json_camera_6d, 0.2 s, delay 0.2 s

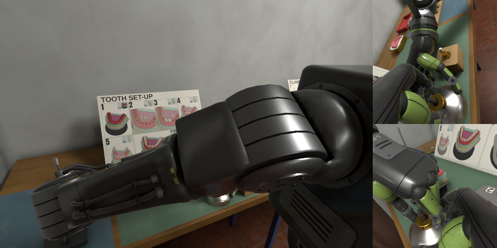R 109 215 649, -40 83 -38, -88 -23 42, 46, tips 17 5 124, 17 88 125, 6 44 67, -10 42 59, -21 40 54. L 108 197 630, -3 92 40, -55 32 -77, 15, tips 15 -26 124, 15 -67 126, 6 -45 63, -10 -42 57, -22 -41 51. Base. Camera 482, 4 -91 -41
{"right": {"position": [0.109, 0.215, 0.649], "rotation": [-0.265, -0.507, -0.820, -0.876, -0.229, 0.424], "gripper": 0.046, "thumb": [0.017, 0.005, 0.124], "index": [0.017, 0.088, 0.125], "middle": [0.006, 0.044, 0.067], "ring": [-0.010, 0.042, 0.059], "little": [-0.021, 0.040, 0.054]}, "left": {"position": [0.108, 0.197, 0.630], "rotation": [0.834, 0.244, -0.495, -0.550, 0.317, -0.772], "gripper": 0.015, "thumb": [0.015, -0.026, 0.124], "index": [0.015, -0.067, 0.126], "middle": [0.006, -0.045, 0.063], "ring": [-0.010, -0.042, 0.057], "little": [-0.022, -0.041, 0.051]}, "base": [0.000, 0.000, 0.000]}

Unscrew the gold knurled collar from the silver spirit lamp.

{"right": {"position": [0.110, 0.218, 0.650], "rotation": [-0.266, -0.503, -0.822, -0.876, -0.229, 0.424], "gripper": 0.031, "thumb": [0.012, 0.013, 0.124], "index": [0.016, 0.081, 0.126], "middle": [0.006, 0.044, 0.067], "ring": [-0.010, 0.041, 0.060], "little": [-0.021, 0.040, 0.054]}, "left": {"position": [0.107, 0.195, 0.631], "rotation": [0.969, -0.069, 0.238, 0.245, 0.405, -0.881], "gripper": 0.001, "thumb": [0.017, -0.042, 0.120], "index": [0.018, -0.050, 0.120], "middle": [0.006, -0.045, 0.063], "ring": [-0.011, -0.043, 0.056], "little": [-0.022, -0.042, 0.051]}, "base": [0.000, 0.000, 0.000]}
